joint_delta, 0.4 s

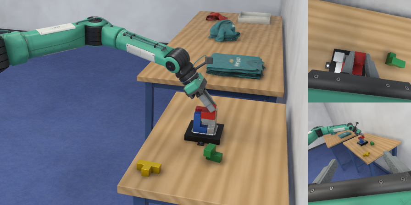R joints 24 43 13 134 -75 69 -9, 446 -213 1186, 38 92 -13, 92 -39 -8, 110. L joints 98 62 -106 76 78 -45 -152, 772 543 972, 64 7 -76, 10 -99 0, 24. Torso joints 600. Base. Camera 1067 -767 1560, -34 85 -40, 93 37 1

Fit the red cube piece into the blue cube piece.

R503501500500501500502500 L504499483502501512506476 T498 B500500500
